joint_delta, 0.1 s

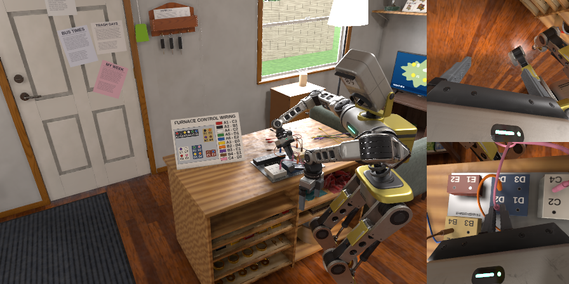R joints 54 84 -83 99 115 -79 -123, 267 -367 59, -36 46 -81, 79 61 0, 11. L joints -49 137 40 130 -78 58 -155, 331 190 170, 0 0 -100, -72 -70 0, 110. Torso joints 359. Base. Camera 703 1233 990, 1 -89 -45, -100 1 -5

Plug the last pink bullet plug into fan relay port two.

R500500500500500500500514 L500500500500499500500500 B500500500
